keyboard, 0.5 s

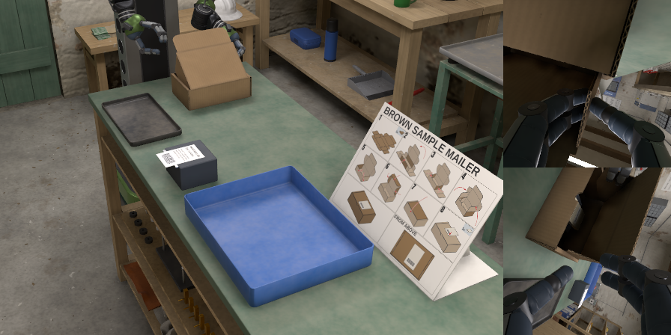R -318 867 2129, 77 38 -51, 48 -87 8, 30, tips 0 -24 145, 12 23 146, -12 23 146. L -65 917 2147, 23 27 -93, 94 19 29, 0, tips 0 10 144, 12 -4 145, -12 -6 146. Base. Camera 1878, 0 54 84, 100 0 0

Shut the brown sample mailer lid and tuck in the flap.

R> d96 r35 w23 i25 e1 l18
